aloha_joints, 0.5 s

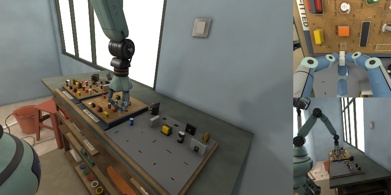R joints -5 27 120 -1 26 35, 405 35 884, 0 0 -100, 86 -50 0, 11, tips 0 -14 146, 12 7 146, -11 7 146. Torso joints 291. Base. Camera 64 -404 1197, 69 59 -42, 68 -73 9
[-0.080, 0.472, 2.094, -0.011, 0.457, 0.617, 0.08, 0.000, -0.014, 0.146, 0.012, 0.007, 0.146, -0.011, 0.007, 0.146, 0.291, 0.000, 0.000, 0.000]

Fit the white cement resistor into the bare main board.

[-0.097, 0.498, 2.083, 0.012, 0.438, 0.614, 0.00, 0.000, -0.012, 0.145, 0.010, 0.004, 0.145, -0.009, 0.006, 0.145, 0.291, 0.000, 0.000, 0.000]
